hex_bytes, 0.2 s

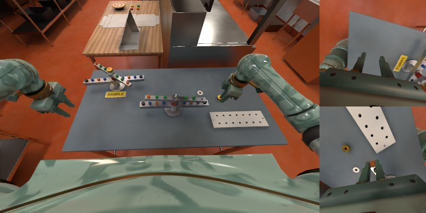R 327 475 330, -3 100 0, -32 -1 -95, 15. L -404 429 238, 2 100 0, -4 0 100, 39. Base. Camera 617, 0 86 51, 100 0 0

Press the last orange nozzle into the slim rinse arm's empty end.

5C886878E7F67DD803FF4800800800800800800A48800800800
